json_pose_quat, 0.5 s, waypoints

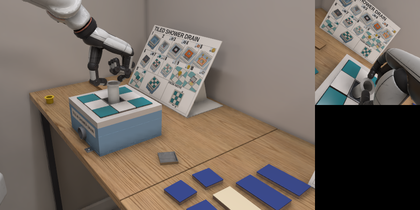R 417 -377 166, 2 0 -100, 55 -83 2, 20, tips 24 38 154, 24 95 157, 9 63 96, -14 58 85, -30 57 77. Base. Camera -471 -483 492, 91 -4 -41, -3 -100 1
{"arm": {"position": [0.417, -0.377, 0.166], "rotation": [0.006, 0.958, 0.287, 0.011], "gripper": 0.020, "thumb": [0.024, 0.038, 0.154], "index": [0.024, 0.095, 0.157], "middle": [0.009, 0.063, 0.096], "ring": [-0.014, 0.058, 0.085], "little": [-0.030, 0.057, 0.077]}, "base": [0.000, 0.000, 0.000]}

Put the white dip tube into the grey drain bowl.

{"arm": {"position": [0.417, -0.376, 0.159], "gripper": 0.005, "thumb": [0.024, 0.040, 0.154], "index": [0.024, 0.093, 0.156], "ring": [-0.014, 0.059, 0.085], "little": [-0.029, 0.057, 0.077]}}
